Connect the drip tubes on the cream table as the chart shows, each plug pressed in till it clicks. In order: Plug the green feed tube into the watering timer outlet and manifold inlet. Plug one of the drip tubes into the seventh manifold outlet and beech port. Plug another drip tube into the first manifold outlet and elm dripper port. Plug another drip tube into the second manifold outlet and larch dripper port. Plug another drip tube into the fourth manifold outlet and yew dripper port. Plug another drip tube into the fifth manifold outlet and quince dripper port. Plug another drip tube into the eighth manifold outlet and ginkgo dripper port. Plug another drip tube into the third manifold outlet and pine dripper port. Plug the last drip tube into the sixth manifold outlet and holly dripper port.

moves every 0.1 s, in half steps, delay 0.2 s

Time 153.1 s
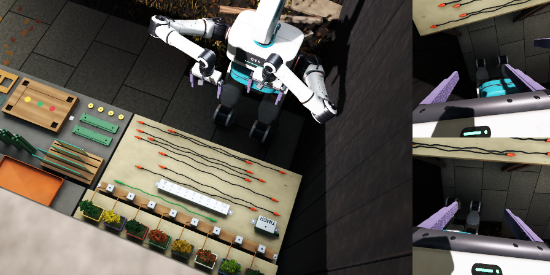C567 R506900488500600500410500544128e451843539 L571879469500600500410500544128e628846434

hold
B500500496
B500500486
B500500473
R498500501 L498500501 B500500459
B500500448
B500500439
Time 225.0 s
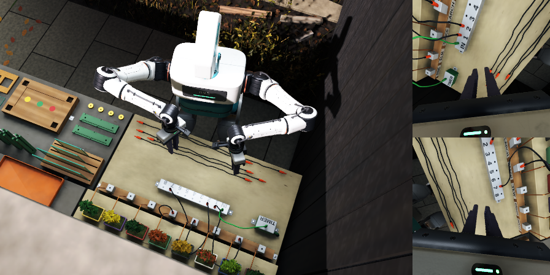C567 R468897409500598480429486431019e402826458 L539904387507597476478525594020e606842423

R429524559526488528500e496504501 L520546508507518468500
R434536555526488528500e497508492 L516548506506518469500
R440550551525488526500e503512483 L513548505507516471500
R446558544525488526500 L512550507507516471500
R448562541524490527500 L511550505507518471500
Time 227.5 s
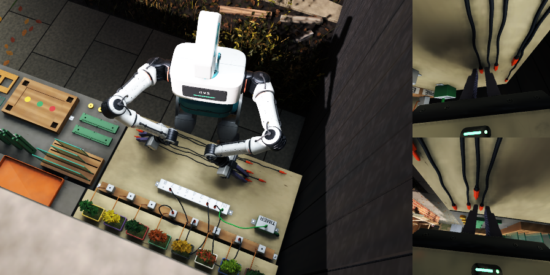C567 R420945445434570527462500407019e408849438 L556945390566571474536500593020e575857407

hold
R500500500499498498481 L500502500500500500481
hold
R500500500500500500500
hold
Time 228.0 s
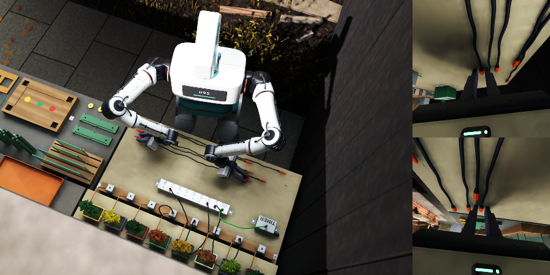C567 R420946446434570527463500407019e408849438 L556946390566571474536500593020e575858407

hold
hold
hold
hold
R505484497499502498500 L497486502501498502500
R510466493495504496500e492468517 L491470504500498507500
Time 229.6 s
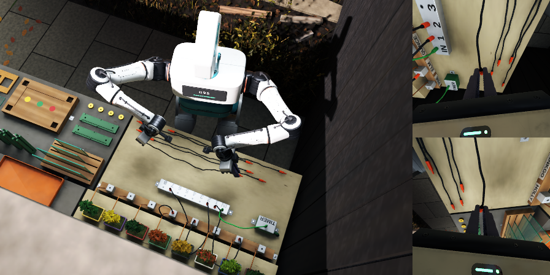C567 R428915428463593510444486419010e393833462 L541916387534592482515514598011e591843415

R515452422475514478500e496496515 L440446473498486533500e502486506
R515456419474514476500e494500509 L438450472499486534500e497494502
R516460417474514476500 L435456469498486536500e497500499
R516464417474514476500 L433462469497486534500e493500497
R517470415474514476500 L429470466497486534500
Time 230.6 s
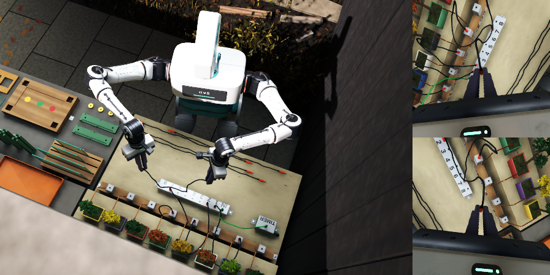C567 R436893383503595470418485445010e390835464 L506894371477595479477515596011e589843414

R520538419473514478500 L458570481498486536500
R516556428474514476500 L472580488497486534500e542558501
R512574446474514476500e480542499 L481586494497486534500e546560507
R508584466474514476500e477544506 L489586498498486533500e545564506
R506584484480510482500e479542505 L494578502498490526500e534558508
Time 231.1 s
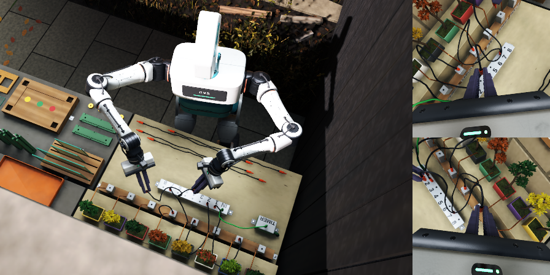C567 R441900360516583447409493460010e389842459 L492909364452583472461507592011e594856412

R504576495488506489500e486536500 L497566502500494517500e522544507
R503556501494502495500e493526497 L501550502500498507500
R501534502 L503530501
R501516502 L500514500
L500504500500500500500
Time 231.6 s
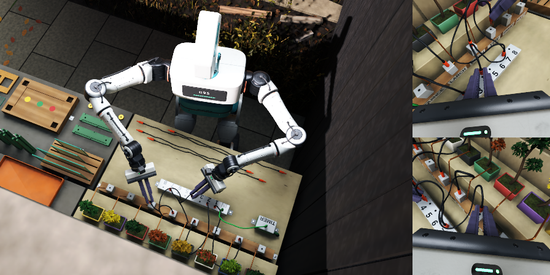C567 R442920355522571434405500468010e385852459 L490928364438571467453500588011e601870413

hold
hold
L500502500
R500504500 L500506500
R500510500 L503510501
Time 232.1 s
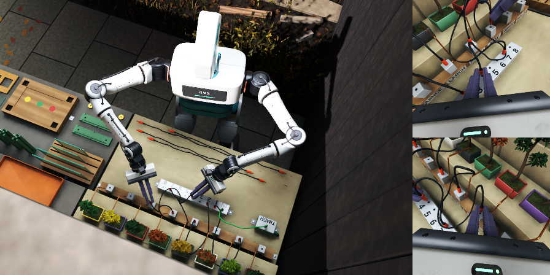C567 R443922355523571434405500468010e385853459 L490930364438571467453500588011e601871413

R500514500 L502512499
R500514500 L500514500
R500514500 L500512500
R500512500 L500510500
hold
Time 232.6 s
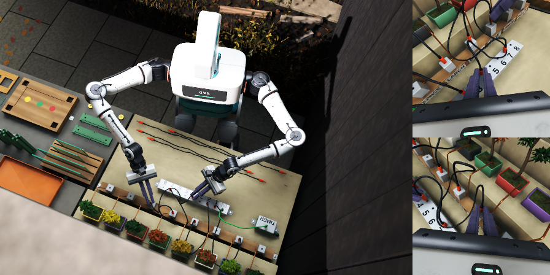C567 R443925355522571434405500468011e385854458 L490932364438571467453500588011e601872413

L500508500
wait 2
R499514503 L501514502
R499524503 L503524501
R499530503 L503530501
R499530503 L503530501
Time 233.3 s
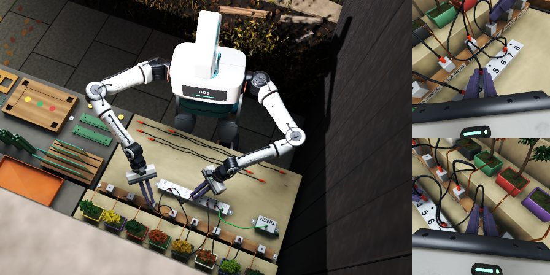C567 R443925355523571433405500468011e385855458 L490933364438571466453500588011e602873413

R499534503 L503534501
R499536503 L503536501
R499532506 L504528502
R497526507 L508526504
R497520507 L507520503
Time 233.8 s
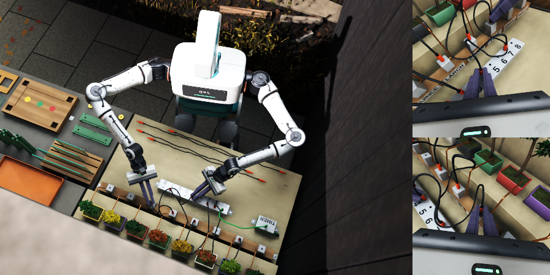C567 R443928355523569432405499468011e384857458 L490935364436569466453500588011e602875414

R498510504 L504510502
R499502503e507486495 L504502502
R501496502e505486497 L503498501
Re503492498 L503496501
hold
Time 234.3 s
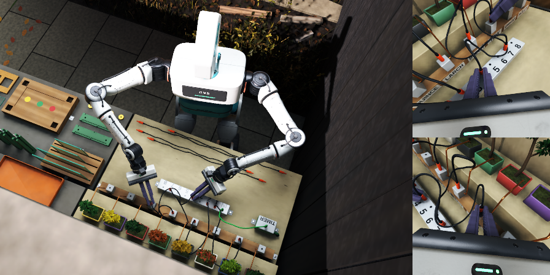C567 R442928355523570433405500468011e385856458 L490935364437570466453500588011e602874413

hold
hold
R501496502500500500510 L501496502500500500510
R501496502500500500509 L501496502500500500509
hold
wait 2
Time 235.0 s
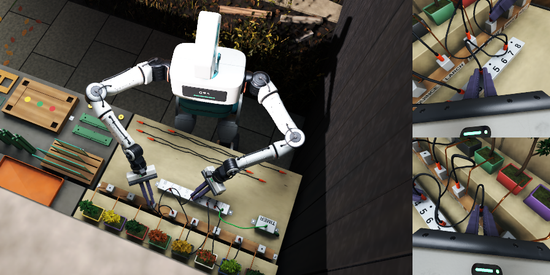C567 R442928355522572434405500468011e385855457 L490935364438571467453500588011e601874413

hold
R497502499
hold
hold
hold
hold
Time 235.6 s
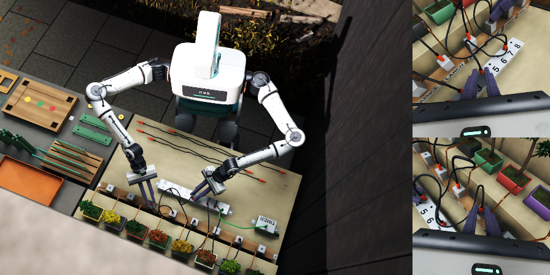C567 R442927355522572434405500468020e385855458 L491935364438571467453500588020e601874413

R496488512 L511488505
R492474527 L523474513
R491452547 L539452525499500498500e537466523
R490438563 L550440534500502493500e544454528
R494434569 L549436539504506481500e526448521
R504442570 L545440544506510469500
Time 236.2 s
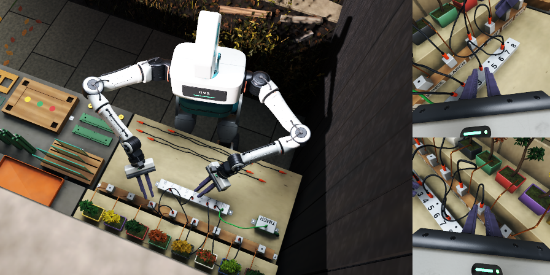C567 R441921361522572434405500468020e382853464 L495929367438572467453500588020e607870416

R512450567500500500500 L543442546505512465500
R519456567 L545450544507514464500
R524456566506496505500e495478532 L550456538507514464500
R522460565515492511500 L559462533505512465500
R520466561521488517500 L560470524505510468500
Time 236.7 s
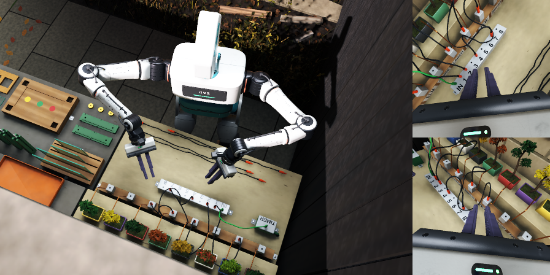C567 R443905382522571434405499468020e376852479 L510912379458588475463509592020e609856420

R516474559525486522500 L559478515507510471500
R512480560526486524500 L557484509507510471500
R507486560527486525500 L559486508505510472500
R501494562527486525500e524460486 L557486509504510473500e496476508
R500500563526486524500e524464489 L558486507504508473500
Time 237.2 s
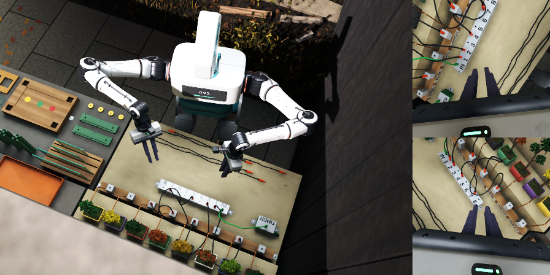C567 R447897398514586451411490456020e379842480 L526905385482597483475513596020e608848422

R497504563527486522500e523468487 L558488507504508473500
R494506562527484522500 L558492507504508473500
R495512559526484524500 L559496505504508473500
R493516558526486524500 L558504507504508473500
R494522555526486524500 L555514506504510473500
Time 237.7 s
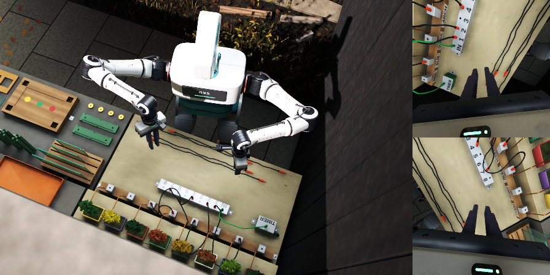C567 R446897416499597474421484441020e385833477 L542902387505599486487514598020e608843424

R494530552526486524500 L551524507505510472500
R494538548526486524500e538480460 L545536506505508472500
R494544541526486524500e543482453 L538542503504508473500
R497550534526486524500e547490444 L534546503504508473500
R498552528526486524500e550500439 L531548503504510473500e478496489
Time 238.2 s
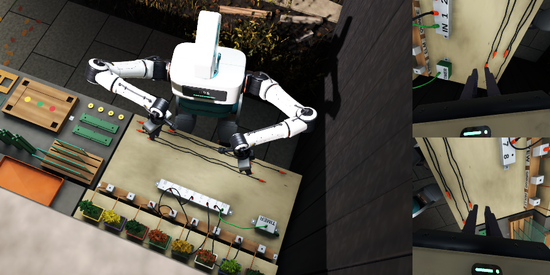C567 R444905430479598496434483427020e392828469 L556908388529595489499512599020e607844423

R497554524526486524500e554508434 L528550502505510475500e472488490
R496554522525486522500e556514433 L527548504503508476500e470498484
R497556521525486522500e560520432 L526550502502508474500e468512478
R498556518525486522500 L524552503504510473500
R499558516525486522500 L518554502505510475500
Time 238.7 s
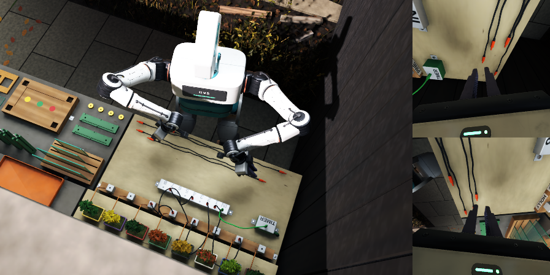C567 R443920437457589515448489415020e407828452 L564921389550586489509507599020e601844419

R499558513523486523500 L514554503503508476500
R500556507521488520500 L511554502503506479500
R501552504517490515500 L507552500503506483500
R499542503510494508500 L504540499502504489500
R499530503502498503500 L503526501
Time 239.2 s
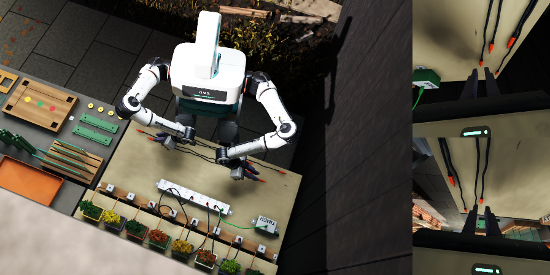C567 R443935440437573527460499408020e425840434 L568936390567573487518501598020e590851411

R501514502 L501512502
R500504500500500500500
L498500501500502500500
hold
R498500501 L502500499500502500500
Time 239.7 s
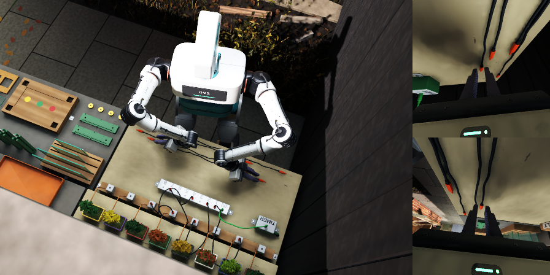C567 R443941441434570528462500408020e430846430 L569941390569571487519500598020e586855409

R486502505500498500500 L512504497500510500500
R474506508e484492509 L522508497500520500500e522488507
R468514510500498500500 L522516500500522500500
R472522509500498500500 L517522500500516500500
R483522504 L509522499500508500500
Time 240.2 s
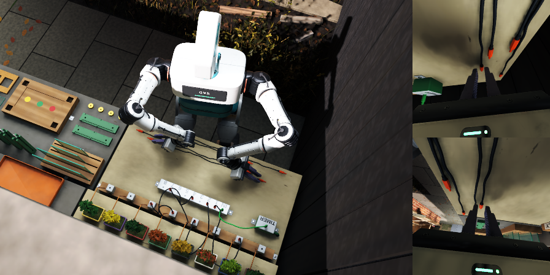C567 R439942442434570527463500407020e428846431 L572942389568571479530499596020e588854410

R494516502 L503516498
R500510500
hold
R500508500499500498481 L500502500500500500480
hold
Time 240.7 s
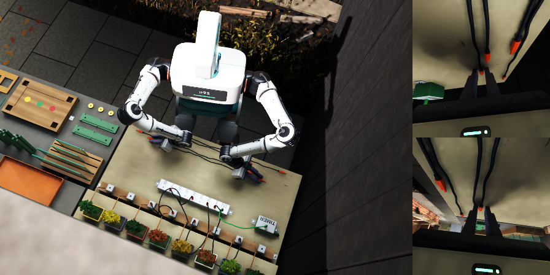C567 R436945443434570527463501407019e426848431 L574946389567570475535500594020e590856410

hold
hold
hold
hold
hold
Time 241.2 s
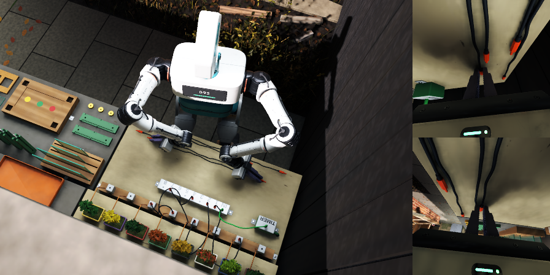C567 R436945444434570528463502407011e426848431 L573946389567570475535500594011e590856410

hold
hold
hold
R503490493493500497500 L496486501499498503500
R509472489491502494500 L489468502497496507500
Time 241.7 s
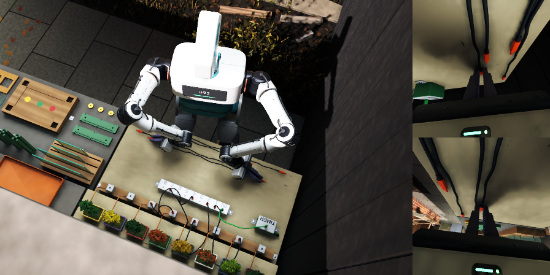C567 R436945444434570528463502407010e426848431 L573946389567570475535500594011e590856410

R515448487486508490500 L483448500494488516500
R521432481481512486500 L478434493490482524500
R524430474479514483500e464440546 L475432488489480527500
R526432470479514483500 L473434482489478527500
R527436465479516483500 L470436474488478528500
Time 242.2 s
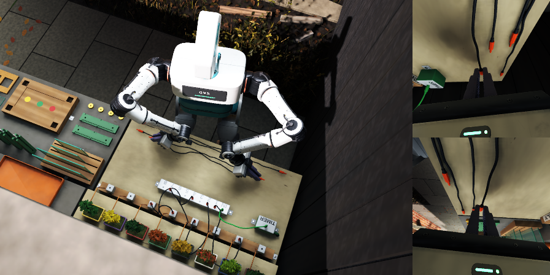C567 R440933440442579522457493410010e420839437 L569934388558578477525510596011e596850414

R526438460479516483500 L470440470486478526500
R526440456479514483500 L469444465486478526500e514478517
R526444453478514481500 L470446463488478528500e510480515
R528448452478514481500 L467446459488480528500
R528450449476514483500 L465450456488480528500
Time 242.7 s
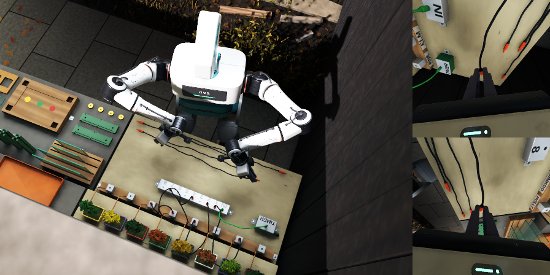C567 R447916429459591511443484419010e411828448 L561917381541588478500524597011e602843420

R530452445476514483500e496484522 L464454454488478528500
R531456443478516481500e500484517 L464458454488478528500
R531460440478516481500 L462460451488480528500
R533462439476514483500 L461462447486480526500
R534466436476514483500 L461466447486478526500
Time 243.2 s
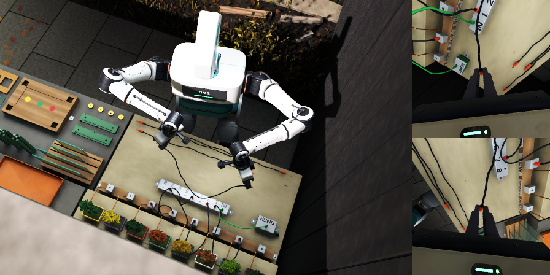C567 R455904416474597497430479431010e409823455 L553905370524594475475531592011e603841422

R535470435478514481500 L458468446486478529500
R535474435478514481500 L457472444486480529500e489498495
R536480432476514483500 L456476443486480529500e487498495
R536488429476514483500 L456480443486478529500
R536496429476514483500e512502489 L457486440488478528500
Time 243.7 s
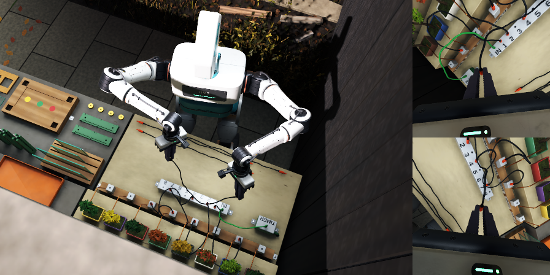C567 R465894397490597477417480448010e410822455 L540895354503594465447531579011e600840420

R536508429475514481500e513502487 L455494438488480528500
R536520432475514481500e510508483 L454502440486480529500
R533538439475514481500e508516480 L453516442485478527500
R529552446476514483500e506518481 L457528444486478529500
R522564461478514481500e505518482 L461544454486480529500
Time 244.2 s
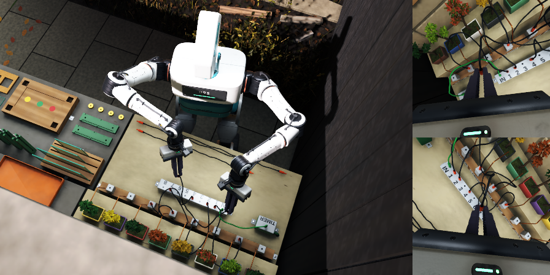C567 R475896378502590457408485464010e413824451 L528894337487588454425522562011e595843416

R517574472478514481500 L468556461486480529500
R512580482475514481500 L478566471488478528500
R508582490478514481500 L485572481488480528500
R505580497483510485500 L490574492490484521500e515536497
R502572499489508491500 L495568496493490515500
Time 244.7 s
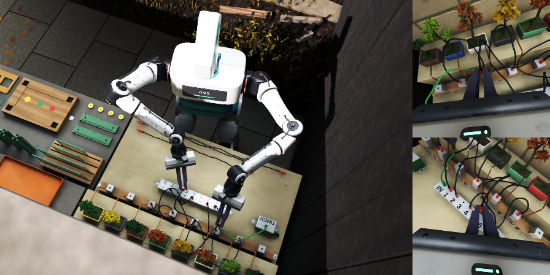C567 R480915369509577437402495480010e415830445 L519908326477576440410507543011e594852413

R500552500494504495500 L497550499496494508500
R500532500 L498532501499498503500
R500514500 L501514502
hold
R500500500
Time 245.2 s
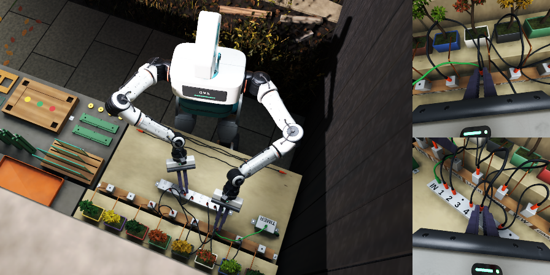C567 R481930368511572432401500484010e414841438 L518921326474571435407500537011e597860412

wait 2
R498504501 L502504499
R498508501e503500498 L501510497
R498514501e507504495 L501514497
R500514500 L500514500
R500514500 L500514500
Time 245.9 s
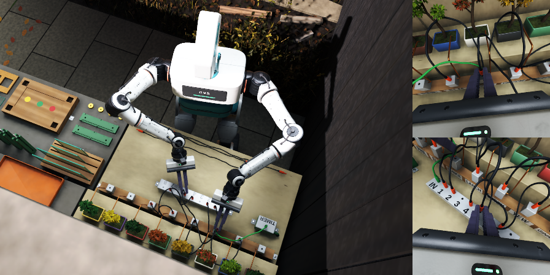C567 R481930368511572432401500485010e414842438 L518922325474571435407500537011e596861412

R500510500 L500512500
R500508500 L501510502
hold
hold
R500508500 L501510502
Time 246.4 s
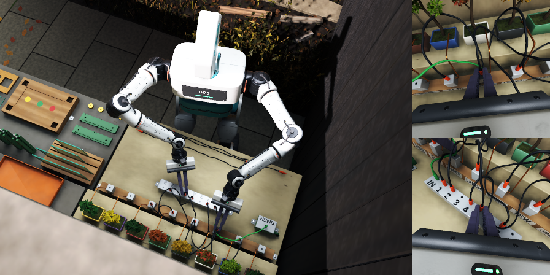C567 R481933368511572431401500484010e414844437 L518925325474571434407500537011e596862412

R499514503 L501516502
R499522503 L501524502
R500526500 L501530502
R498530501 L501532502
R498534501 L501536502
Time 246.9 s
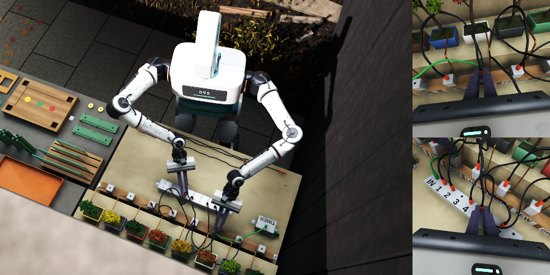C567 R481934369511571430401500484010e414845436 L518926325474570434407500537011e597863412

R499534503 L501538502
R499528506 L503532505
R497526507 L505528507
R497518507 L503520505
R498510504 L502512503e494490499
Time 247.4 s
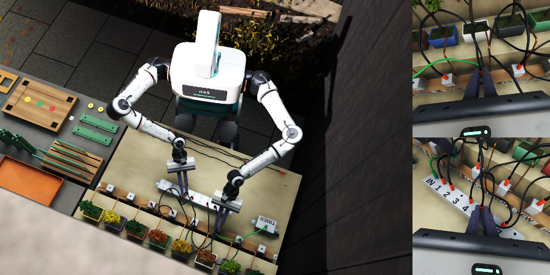C567 R481936368511569429401500485010e414848435 L518927325473569433407500537011e597865412

R498502501 L501504502e492484498
R498496501 L501498502e494488499
Le500498500
L501496502
hold
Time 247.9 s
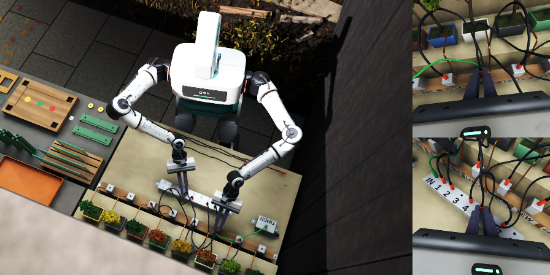C567 R481936369511572432401500484010e414846436 L518927325474571435407500537011e596862412

hold
R498496501498500501510 L501496502500500500510
R498496501498500501509 L501496502500500500508
hold
hold
hold
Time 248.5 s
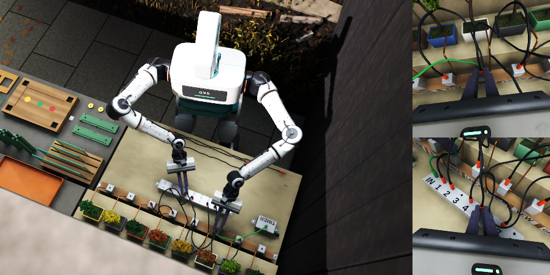C567 R481936369511572432401500484010e414846436 L519927325474572435407500537021e596863411

hold
R502500499
hold
hold
hold
R497486514e498484508 L505490511
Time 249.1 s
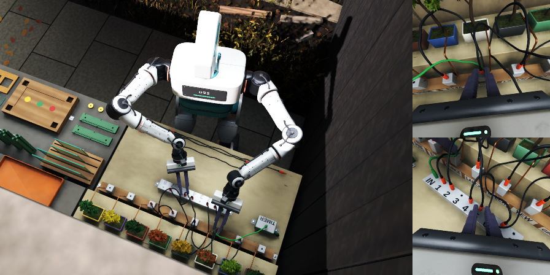C567 R481935369511572431401500484019e414845436 L519927326474571435407500537019e596862412

R496470529e491470518 L510474525
R496448551504498502500e488452532 L518452544
R496432566509496506500e490430546 L522440560
R498430572517490515500e499420552 L526440567
R500436570525486519500 L525448565
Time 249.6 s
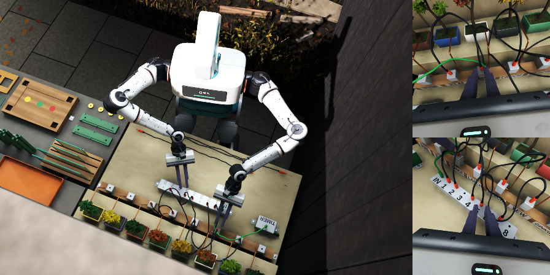C567 R480927377511573433401499483019e412839440 L521919332474571435407500537019e601860414

R499442569529484521500 L524456564
R492446571530482523500 L525458565
R478456573530482523500 L528460566502504496500e535476537
R462468572529482521500 L527462564503506491500
R456478564525484519500 L522468557508514483500
